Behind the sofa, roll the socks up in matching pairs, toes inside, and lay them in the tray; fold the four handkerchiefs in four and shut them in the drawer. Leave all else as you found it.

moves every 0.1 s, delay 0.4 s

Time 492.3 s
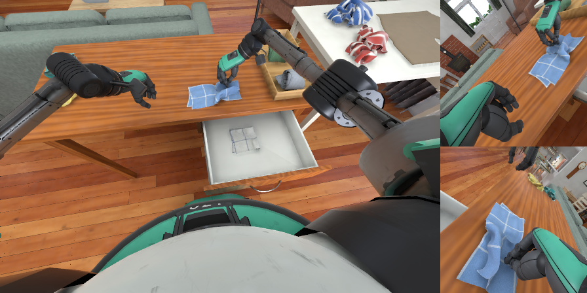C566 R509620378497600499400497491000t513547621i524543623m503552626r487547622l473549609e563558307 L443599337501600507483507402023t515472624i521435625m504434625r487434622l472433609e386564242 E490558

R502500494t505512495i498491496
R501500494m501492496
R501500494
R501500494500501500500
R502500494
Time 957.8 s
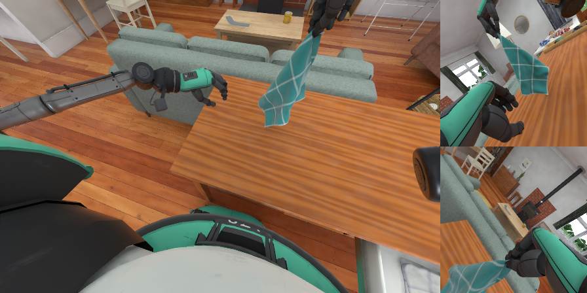C561 R551542343509596527491474596000t515541625i523550625m505547625r488547622l473549609e596561268 L495591344548587514417550475028t515475625i521432626m504432625r487431621l472429609e387550281 E515554

hold
hold
hold
hold
hold
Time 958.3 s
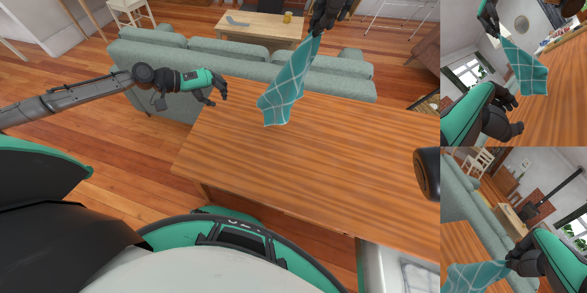C561 R551542343509596527491474596000t515541625i523550625m505547625r488547622l473549609e596561268 L495591344548587514417550475028t515475625i521432626m504432625r487431621l472429609e387550281 E515554

hold
hold
hold
hold
hold
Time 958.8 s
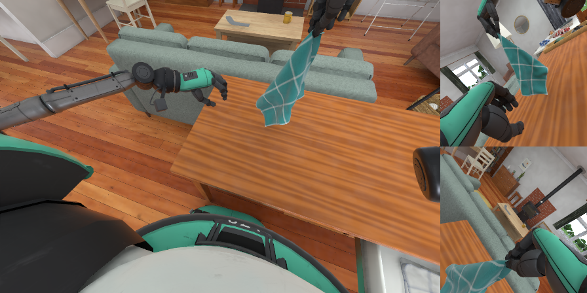C561 R551542343509596527491474596000t515541625i523550625m505547625r488547622l473549609e596561268 L495591344548587514417550475028t515475625i521432626m504432625r487431621l472429609e387550281 E515554

hold
hold
hold
hold
hold
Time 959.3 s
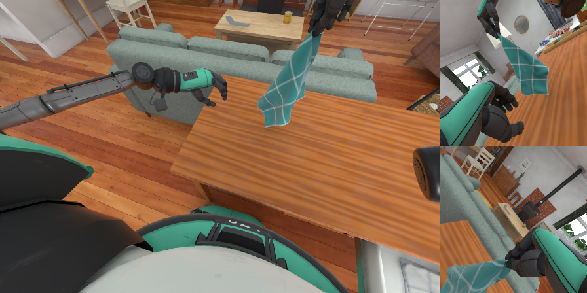C561 R551542343509596527491474596000t515541625i523550625m505547625r488547622l473549609e596561268 L495591344548587514417550475028t515475625i521432626m504432625r487431621l472429609e387550281 E515554

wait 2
R500499497499494500500 L500500500496497497500m500499500
R500499495498487500500 L500500500492495495500
R500499493498484500500 L501500500491494494500
R500500493498484500500 L501500500491493493500
R500500493498484500500 L501500500490493493500
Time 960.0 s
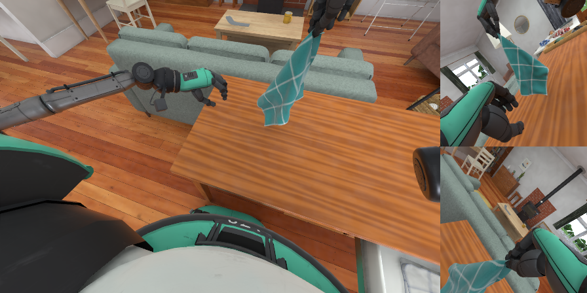C561 R551542343508596527490474596000t515541625i523550625m505547625r488547622l473549609e596561268 L496591344548586514417550475028t515475625i521432626m504432625r487431621l472429609e387550281 E515554

R499500494497484500500 L500500500490493493500
R499499494497484500500 L500500500491493493500
R500499494498483499500 L500501500491493493500
R500499494498484500500 L501500500491494494500
R500500494497484500500 L501500500490494494500
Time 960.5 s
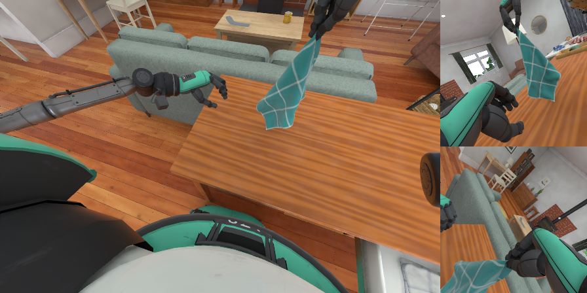C561 R550542340501597525463478590000t515542625i523549625m505547625r488547622l473549609e599562265 L496591344557582505428554457029t515475625i521432626m504431625r487431621l472429609e387551280 E515554

R500500494497484499500 L501501500490493493500
R500500494498484499500 L501501499491493493500
R499499494498484499500 L501500499491494493500
R499499495498484499500 L500500500491494494500
R499500495498484499500 L500501500491493494500
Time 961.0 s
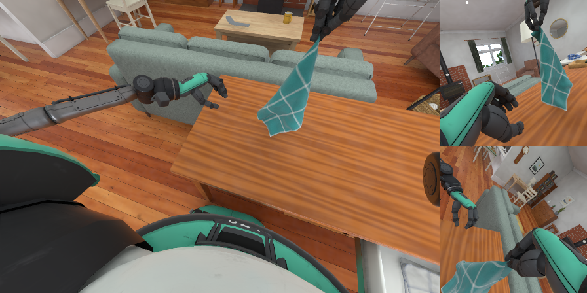C561 R550542337495598519437482576000t513544624i523549625m505546625r488547622l473549609e599562265 L497591344567574499441553439029t515475625i521432626m504431625r487431621l472429609e386552278 E515554

R499500495498484499500 L501501500491493494500
R500500494498484498500 L501501499490494493500
R500500495498484498500e503489503 L501500499491494493500e500510493
R499501495498484499500e507486501 L501501499491494493500
R500500495498484499500e508485501 L501500500491493494500
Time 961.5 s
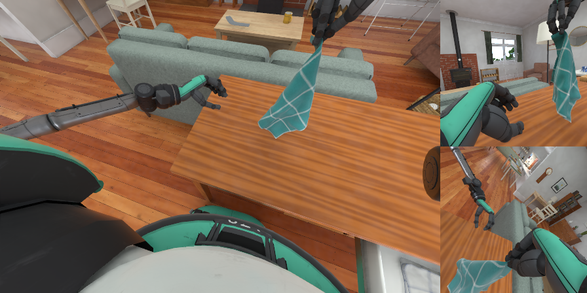C561 R549542334493599514417486554000t513544624i523548625m505547625r488547622l473549609e599560266 L497591343576565496456547424029t515475625i521432626m504431625r487431621l472429609e386554276 E515554

R500500495498484499500e506485502 L501500500490493494500
R500500496498484498500e504484502 L500501499490494493500
R500500496498484498500e503483503 L500501499491494493500
R500500496498484498500e503484503 L501501499491493493500
R501500496499484498500e502485504 L501501499490493493500
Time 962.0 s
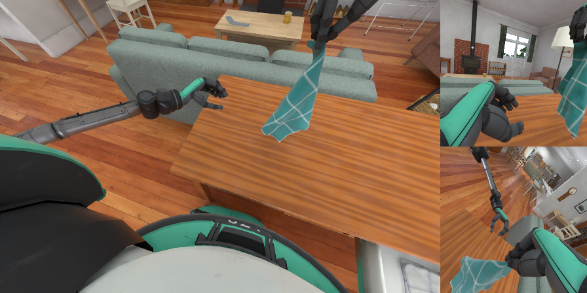C561 R549542331492599509404490528000t513544624i523548625m505548625r488547622l473549609e600554268 L498591343584555496471538412029t515475625i521432626m504431625r487431621l472429609e386557274 E515554

R501499496499484498500e501484504 L501500499490493493500
R501500496499485498500e500484504 L501501499490493494500e500499500
R501500496499485498500e499484504 L501501499490493493500
R501500496499484497500e497484505 L501500499490493493500
R501501497499484497500e496484505 L501501498490493493500e500500500
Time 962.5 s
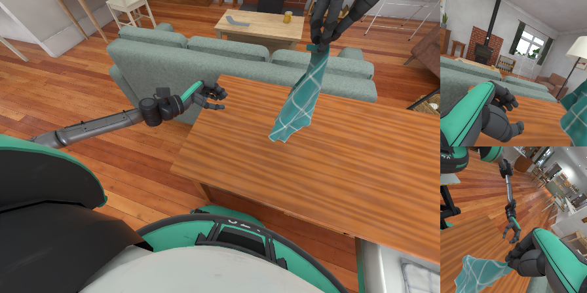C561 R549542328494600504400494498000t513545624i523548625m505548626r488547622l473549609e602546269 L499591343591542497486524404029t515475625i521432626m504431625r487431621l472429609e386560271 E515554

R501501497498484498500e496485505 L501501499490493493500
R501500497498485498500e496486504 L501501499491494494500
R501499498499490499500 L501500499494496496500
hold
L500500499500500500500
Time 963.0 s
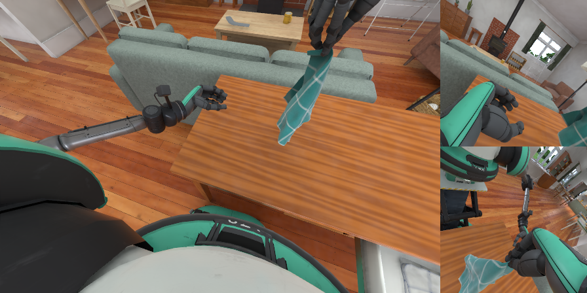C561 R550543326498600501405499470000t513545624i523547625m505548626r488547622l473549609e601538271 L500591343595530503501507400029t515475625i521432626m504431625r487431621l472429609e386561271 E515554

hold
L500500500
hold
hold
hold
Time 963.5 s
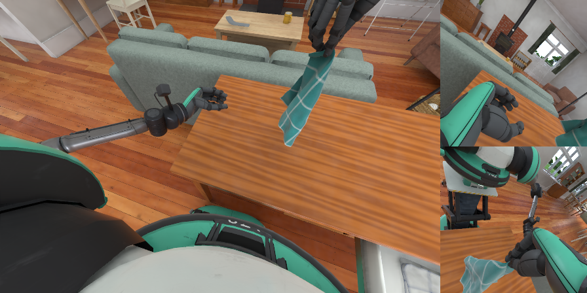C561 R550543326499600499409499458000t513545624i523547625m505548626r488547622l473549609e600534273 L500591342596526506506500400029t515475625i521432626m504431625r487431621l472429609e386561271 E515554

hold
hold
hold
hold
L508497505500507498500
L516494510500514495500
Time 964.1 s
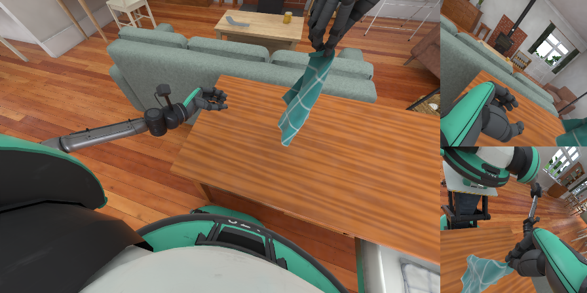C561 R550543326499600500409499459000t513545624i523547625m505548626r488547622l473549609e600534273 L500591342596526505506500400029t515475625i521432626m504431625r487431621l472429609e386561271 E515554

L520493512500517494500
L520495511499517495500e520517517
L521495510499517495500
L522496509499516495500
L523496507499516495500
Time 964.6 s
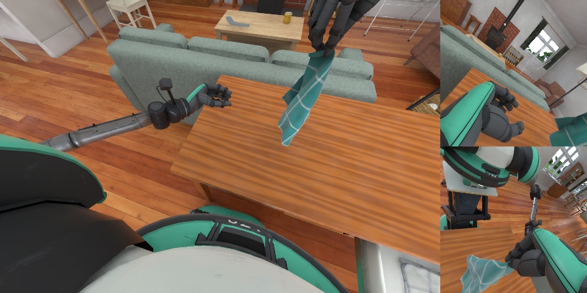C561 R550543326499600500409499459000t513545624i523547625m505548626r488547622l473549609e600534273 L503590344597523496496500400029t515475625i521432626m504431625r487431621l472429609e389564273 E515554

L524497506498517496500
L526497505498517496500
L528498504498516496500
L529498503498516497500
L530498502498517497500
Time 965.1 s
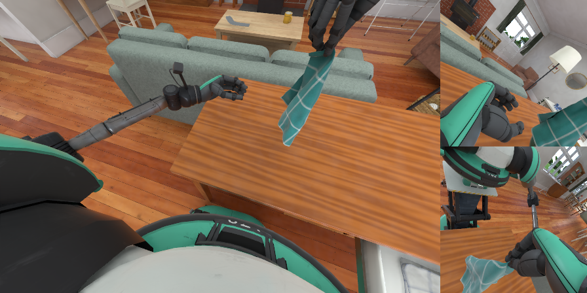C561 R550543326499600500409499459000t513545624i523547625m505548626r488547622l473549609e600534273 L516587348592512463462500407029t515475625i521432626m504431625r487431621l472429609e402574283 E515554

L532498501498517497500
L531500499498515497500
L519500499499509498500
L507499499
L500499500500500500500
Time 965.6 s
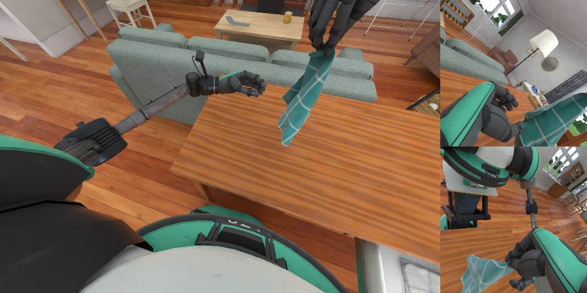C561 R550543326499600500409499459000t513545624i523547625m505548626r488547622l473549609e600534273 L531586349576503435435500424029t515475625i521432626m504431625r487431621l472429609e423577295 E515554

hold
L499500500
hold
hold
hold
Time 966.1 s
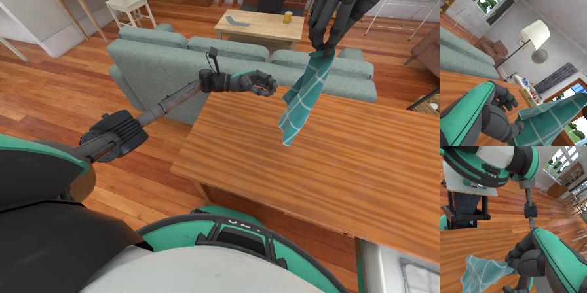C561 R550543326499600500409499459000t513545624i523547625m505548626r488547622l473549609e600534273 L537586348568500427427500432029t515475625i521432626m504431625r487431621l472429609e437576300 E515554

L499500500
hold
hold
hold
L503499496e498498501
L507499493
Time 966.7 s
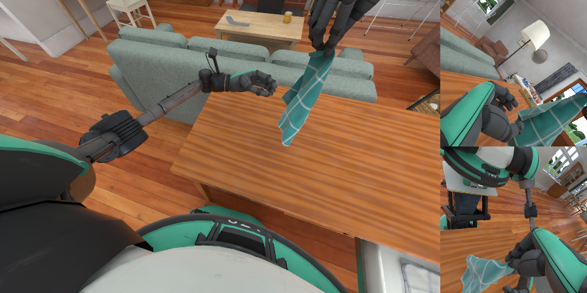C561 R550543326499600500409499459000t513545624i523547625m505548626r488547622l473549609e600534273 L537586348568500427427500432029t515475625i521432626m504431625r487431621l472429609e437576300 E515554

L509499492
L509499491
L508499491
L508500491499500500500
L508500491
L508499491
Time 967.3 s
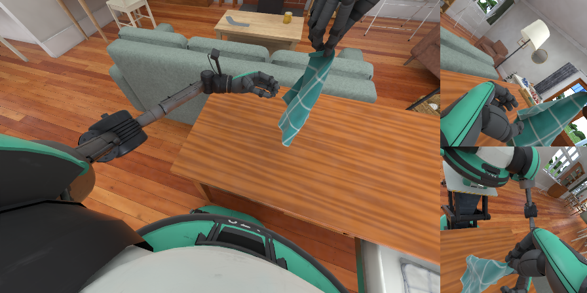C561 R550543326499600500409499459000t513545624i523547625m505548626r488547622l473549609e600534273 L539586346568500427427500432029t515475625i521432626m504431625r487431621l472429609e437577300 E515554

L508499491
L508500491
L508500491
L507500492
L505499495
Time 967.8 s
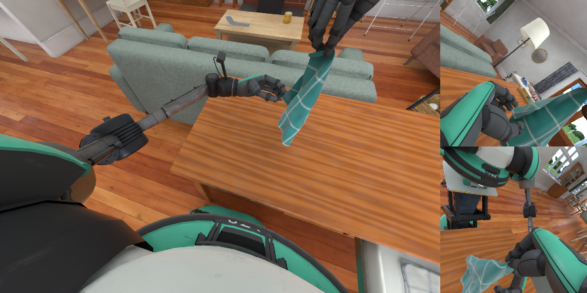C561 R550543326499600499409499459000t513545624i523547625m505548626r488547622l473549609e600534273 L543586342568500427427500432029t515475625i521432626m504431625r487431621l472429609e437578299 E515554

L502499498
hold
hold
Lt500494500i500506500m500505500r500504500l500505500
hold
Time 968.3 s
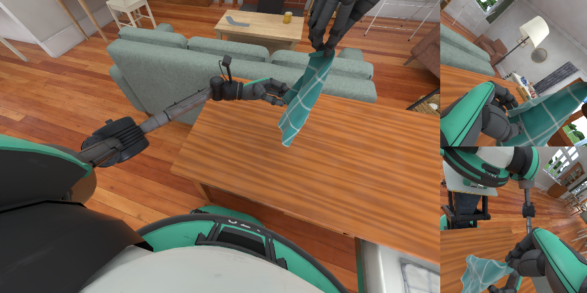C561 R550543326499600500409499459000t513545624i523547625m505548626r488547622l473549609e600534273 L548586338568500427427500432029t515475625i521432626m504431625r487431621l472429609e437579298 E515554

L501500500t500494500i500507500m500505500r500504500l500505500
Lt500495500i500507500m500505500r500504500l500506500
Lt500495500i500506500m500505500r500504500l500506500
Lt500495500i500507500m500505500r500504500l500506500
Lt500495500i500507500m500505500r500504500l500506500
Lt500495500i500507500m500505500r500504500l500506500
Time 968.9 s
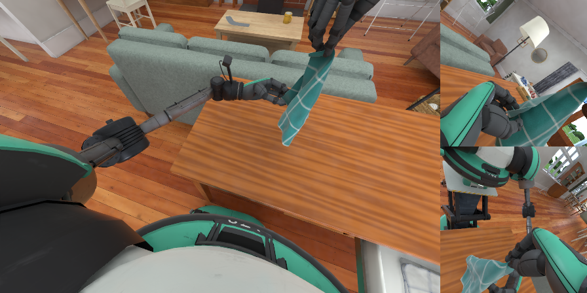C561 R550543326499600500409499459000t513545624i523547625m505548626r488547622l473549609e600534273 L548586338569500427427500431017t515469625i521438626m504436625r487435621l472434610e437579298 E515554

Lt500495500m500505500r500504500l500506500
Lt500494500i500504499m500505500r500504500l500505500
Lt500492499i500505498m500506499r500504500l501506500
Lm500506499r500504500
Lt500497499i500504499m500506500r500505500
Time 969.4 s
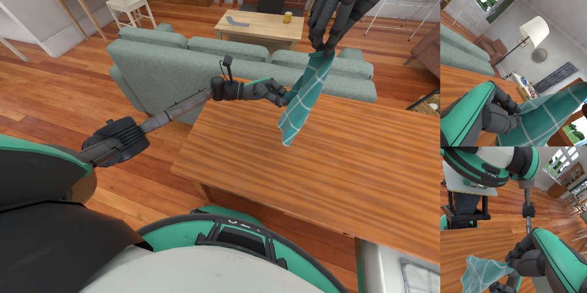C561 R550543326499600500409499459000t513545624i523547625m505548626r488547622l473549609e600534273 L548586338568500427427500432001t515462625i521448626m504444626r487441621l472444610e437579298 E515554

L501499500t501493498m500501500r500507500
Lt501485495i499509497m500502498r500506500
L501500500t502477492i498512496m501504497
L501500501t502476491i498513495m501505497
hold
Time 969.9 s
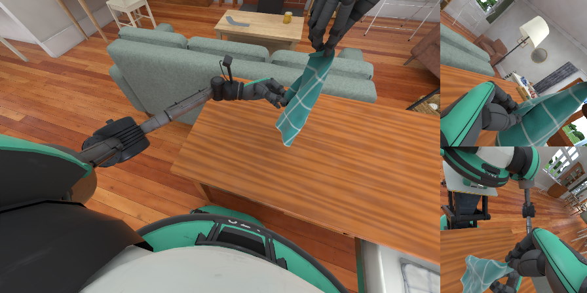C561 R550543326499600500409499459000t513545624i523547625m505548626r488547622l473549609e600534273 L548586338569500427427500431000t515461626i522448626m504450626r487448621l473451610e437579298 E515554

L501499500
hold
hold
hold
hold
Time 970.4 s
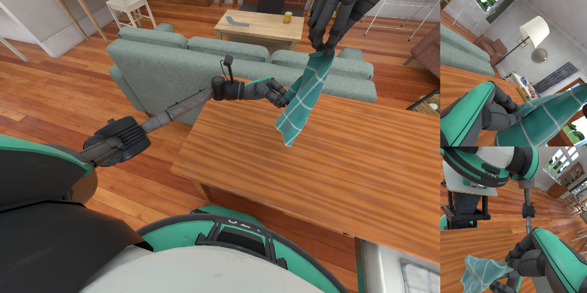C561 R550543326499600500409499459000t513545624i523547625m505548626r488547622l473549609e600534273 L549586338568500427427500432000t514460626i521449626m504449626r487453621l473451610e438579298 E515554

hold
hold
hold
hold
hold
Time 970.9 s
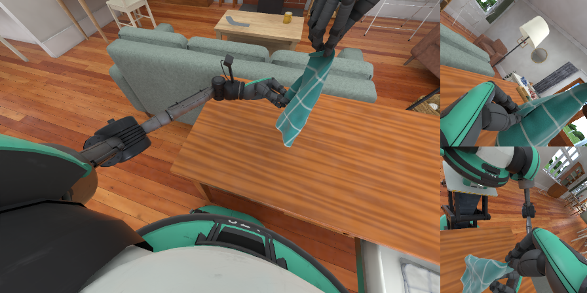C561 R550543326499600500409499459000t513545624i523547625m505548626r488547622l473549609e600534273 L549586338568500427427500432000t514460626i521449626m504449626r487453621l473451610e438579298 E515554

hold
hold
hold
hold
hold
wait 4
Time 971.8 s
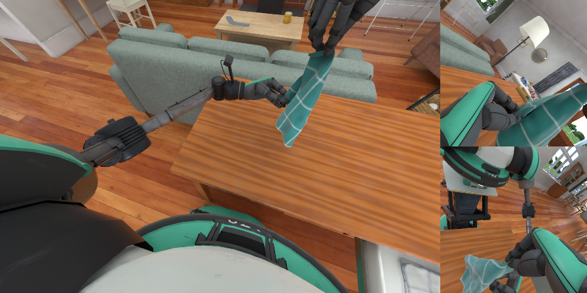C561 R550543326499600500409499459000t513545624i523547625m505548626r488547622l473549609e600534273 L549586338569500427427500431000t514460626i521449626m504449626r487453621l473451610e438579298 E515554

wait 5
R503500499500506500500e509498492 L497498501503499503500
R506500498500512500500e517494485 L493496502506499505500
R509500497500515501500 L491494502507498506500
R508500497500515501500 L491495501507498506500
R508501498500515501500 L491495502507498506500
R507500499500515501500 L492494503507498506500
R507500499500514501500 L492494502506499506500e486485506
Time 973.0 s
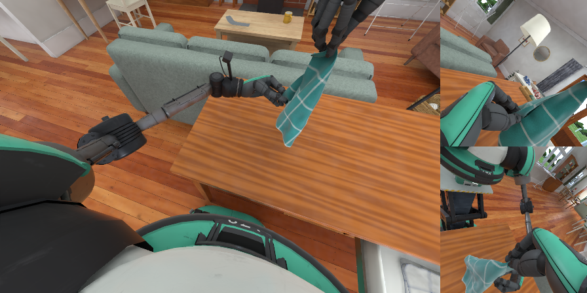C561 R552543325499600500406499467000t513545624i523547625m505548626r488547622l473549609e603533270 L547585338569505428428500431000t514460626i521449626m504449626r487453621l473451610e436578299 E515554

R507500498500514501500 L492494502506499506500
R507501498500515501500 L492494502507498506500
R507501499500515501500 L492494502507498506500
R507501499499515502500 L493493501507499506500
R507502499499514502500 L493493501507499506500
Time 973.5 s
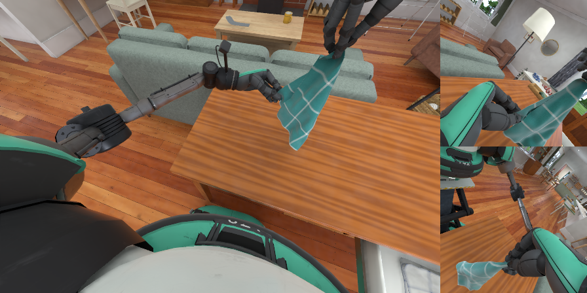C561 R556543325498600500400498496000t513545624i523548625m505548626r488547622l473549609e610534263 L542583340570523432430501428000t514460626i521449626m504449626r487453621l473451610e428572301 E515554

R507503499499514502500 L493492501506498506500
R506503499499515502500 L493492501506498506500
R506503499499515501500 L493492501507498506500
R506503500499514501500 L493492501507498506500
R506503500499514502500 L493492500506499506500
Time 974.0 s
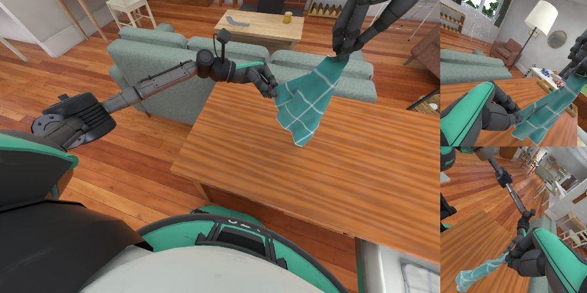C561 R560545324495600500403495523000t513544624i523548625m505548626r488547622l473549609e616536255 L539580341569539438432502426000t514460626i521449626m504449626r487453621l473451610e421565303 E515554

R506504500499515502500 L494492500506499506500
R506504500499515502500 L494491500507498506500
R505504500500515502500 L494491500507498506500
R505504499500514502500 L495491499506499506500
R505504500500514502500 L495491499506499506500e495483503
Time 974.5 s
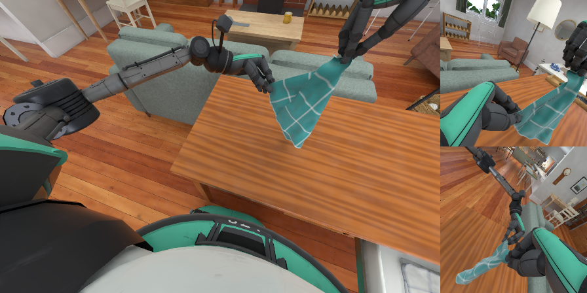C561 R563546324492600500413493548000t513544624i523548625m505547625r488547622l473549609e620537248 L535577342565553446435504424000t514460626i521449626m504449626r487453621l473451610e416557305 E515554

R505505500500515502500 L495491500507499506500
R504505500499515502500 L495490500507499506500
R504505500499514502500 L496490499507498506500
R504505501500514502500 L496490499507498506500
R504505501500515501500 L496490498506498506500
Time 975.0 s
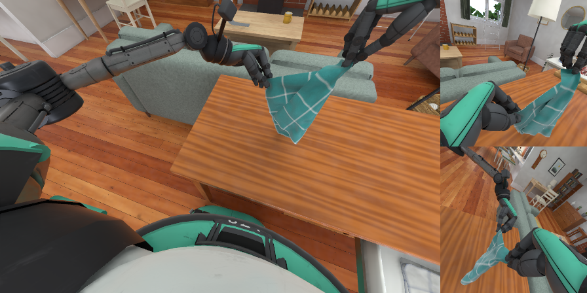C561 R565549325489599502429491570000t514544624i523549625m505547625r488547622l473549609e623537240 L532572342560566455437506423000t514460626i521449626m504449626r487453621l473451610e412549306 E515554

R503505501500515501500 L497490499506499506500
R502506501501514502500 L497489499507499506500
R502506501501514503500 L497489498507498506500
R502506501500515503500 L498489498507498506500
R502507501500515502500 L498489498507498507500
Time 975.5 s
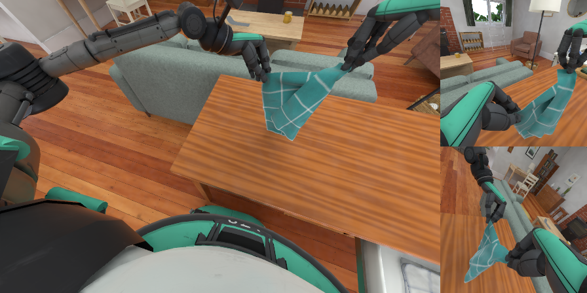C561 R567551325487599504449490585000t514543625i523549625m505547625r488547622l473549609e625537234 L530568342555576465438508422000t514460626i521449626m504449626r487453621l473451610e410542306 E515554

R502507502501514502500 L498489498507498507500
R502507502501514502500 L498490498507498506500
R502506502501515502500 L499489497507499506500
R501506501500514502500 L499489497507499506500
R501504501500509502500 L499493498505499504500
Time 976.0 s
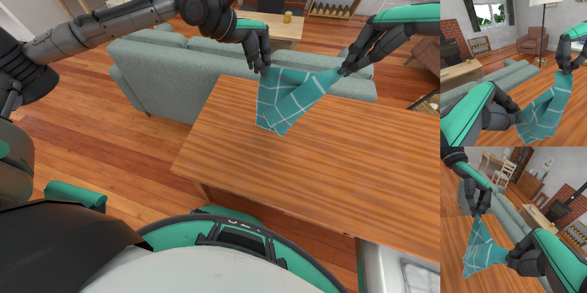C561 R568555326484598509476487596000t514543625i523549625m505547625r488547622l473549609e626537230 L528562342545586478440511421000t514460626i521449626m504449626r487453621l473451610e411537307 E515554

R500502500
hold
hold
hold
hold
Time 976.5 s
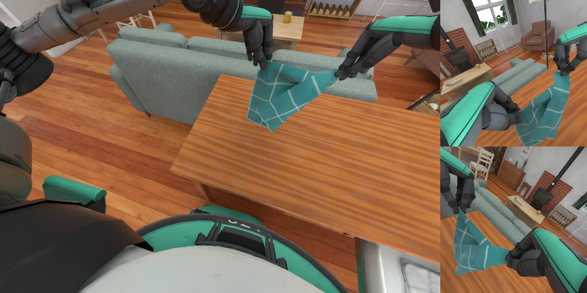C561 R569558327482597514498486599000t514543625i523549625m505547625r488547622l473549609e626538229 L527558341538592489441514421000t514460625i521449626m504449626r487453621l473451610e412532308 E515554

hold
hold
hold
hold
hold
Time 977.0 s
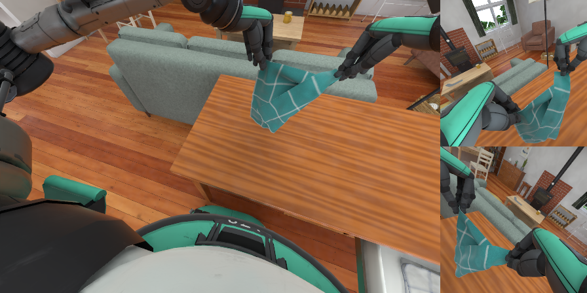C561 R569558327483597514498486599000t514543625i523549625m505547625r488547622l473549609e626538229 L527558341538592489441514421000t514460625i521449626m504449626r487453621l473451610e412532308 E515554

hold
hold
hold
hold
hold
hold
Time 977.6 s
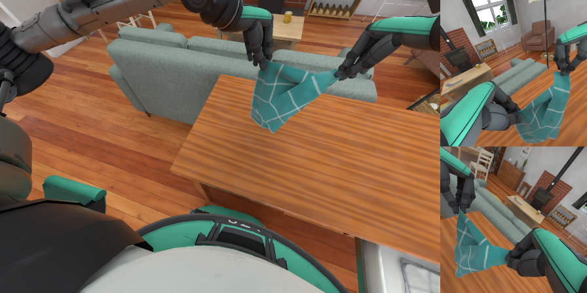C561 R569558327483597514498486599000t514543625i523549625m505547625r488547622l473549609e626538229 L527558341538592489441514421000t514460625i521449626m504449626r487453621l473451610e412532308 E515554

hold
R500508500499495504500 L502496499501498502500e504492502
R500516501497491509500 L504492498502495504500
R499519501497489512500 L505489497502494505500
R497519501497489512500 L505490498502494505500
R496518502497489511500 L505490498503494504500
R494517502497489511500e498506505 L505490498503494504500
R493516503497490512500 L505490497503494504500
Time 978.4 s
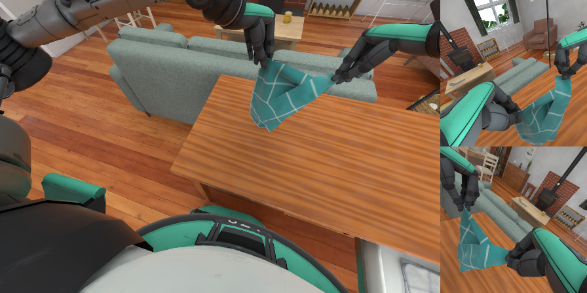C561 R569560327478597512493487599000t514543625i523549625m505547625r488547622l473549609e627539227 L527557341536593490442514420000t514460625i521449626m504449626r487453621l473451610e414530309 E515554

R492514503496490512500 L505489498503493505500
R491515502495491512500 L505489498503493505500
R488514503494492513500 L506489498502493505500
R485514504494492513500 L506489498502492505500
R483513504494492513500 L505489498502492506500
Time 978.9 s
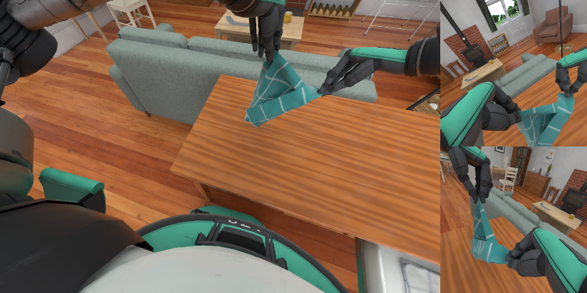C561 R565571328455589497474490596000t514543625i523549625m505547625r488547622l473549609e626543228 L530551340529596499451514414000t514460626i521448626m504449626r487453621l473451610e420525311 E515554

R481513504494492512500 L505489497503492506500
R481512504494493511500 L506489497503493505500
R488507502496495507500 L504493498501496503500
R496502501499498503500
hold
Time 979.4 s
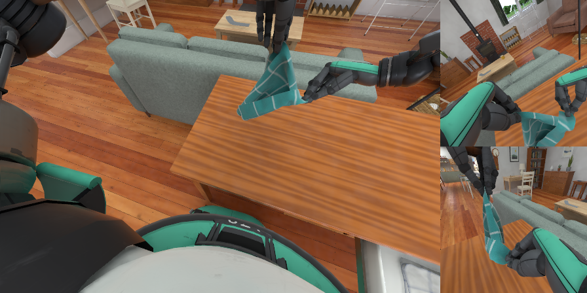C561 R557578329438576480461492592000t514543625i523548625m505547625r488547622l473549609e622551236 L532546340519598506463513408000t514460626i521448626m504449626r487453621l473451610e429518313 E515554

hold
hold
hold
hold
hold
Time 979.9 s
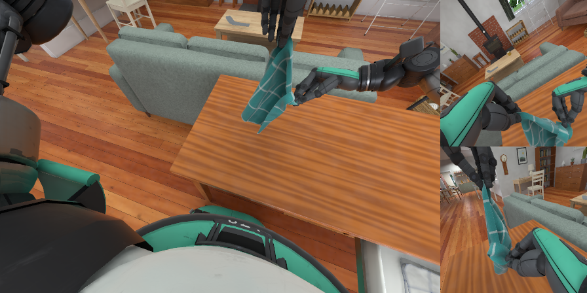C561 R552581329432567471455493589000t514543624i523548625m505547625r488547622l473549609e618556241 L534543339514599509468513406000t514460626i521448626m504449626r487453621l473451610e434515314 E515554

Rt503519492
Rt503512495i498495498m500501499r499504501l499504501
Rt502496499i499508500m499512500r499513501l498511501
Rt502484500i500517501m499522502r500516500l498520501
Rt502482500i499519500m500517502r500517499l500515500
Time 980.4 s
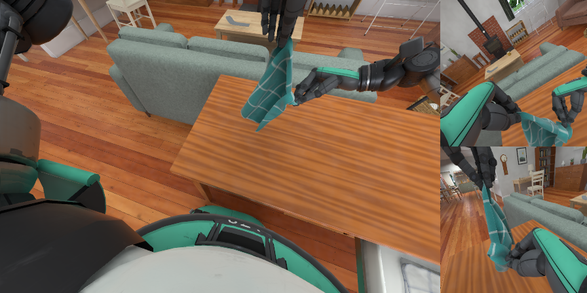C561 R552581329432567471455493589000t514543624i523548625m505547625r488547622l473549609e619556241 L534543339514599509468513406000t514460626i521448626m504449626r487453621l473451610e434515314 E515554

Rt501483500i499516499m500512500r501510499l501509499
Rt500492500i499507499r500507500l502506499
Rt500497500m500502499l501504499
Ri500499501
hold
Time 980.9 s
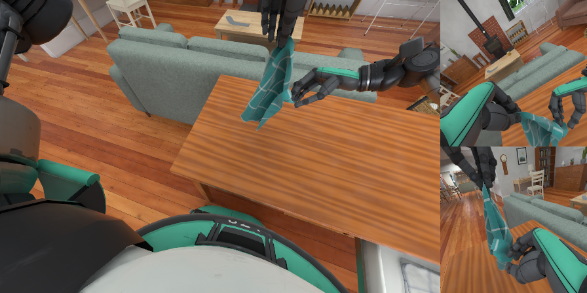C561 R552581329432567471455493589017t515532624i522562626m504565627r487563622l471566610e619556241 L534543339514599509468513406000t514460626i521448626m504449626r487453621l473451610e434515314 E515554

hold
hold
hold
hold
hold
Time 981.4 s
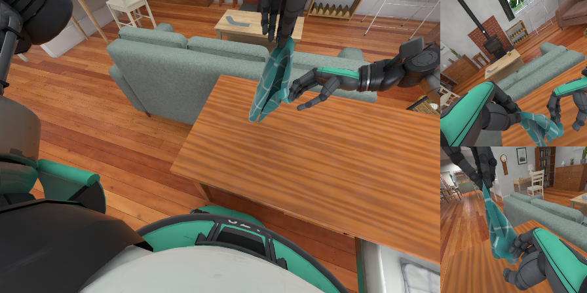C561 R552581329432567471455493589030t515524624i521569626m504569625r487569622l473571609e619556241 L534543339514599509468513406000t514460625i521448626m504449626r487453621l473451610e434515314 E515554

hold
hold
R507500496499506503500
R514501492499511506500
R517501490499514508500
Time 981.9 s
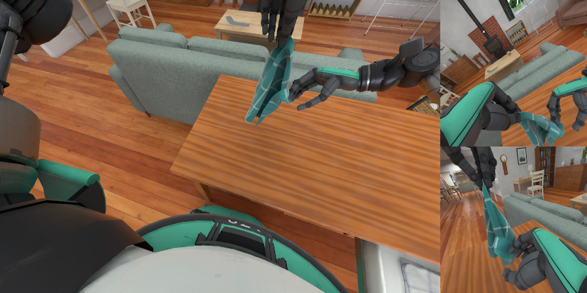C561 R552581329432567471455493589029t515524624i521568626m504569625r487569622l472571609e619556241 L534543339514599509468513406000t514460625i521448626m504449626r487453621l473451610e434515314 E515554

R516500490499514509500
R515501491499514509500
R515501492499514508500
R514501492499514508500
R514501492499514508500
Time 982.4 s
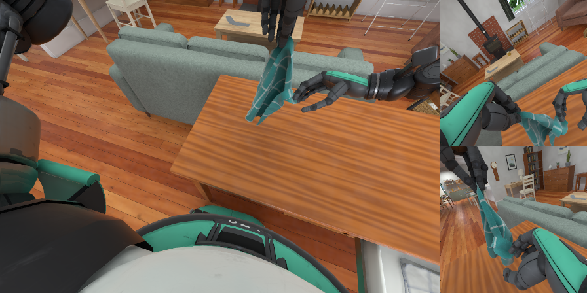C561 R556581327424561480468491594029t515524624i521568626m504569625r487569622l473571609e621555232 L534543339514599509468513406000t514460625i521448626m504449626r487453621l473451610e434515314 E515554

R514502492499513508500
R513502492499513508500
R512503492499513509500
R511504492500514509500e500494479
R511504493500513508500e498499480
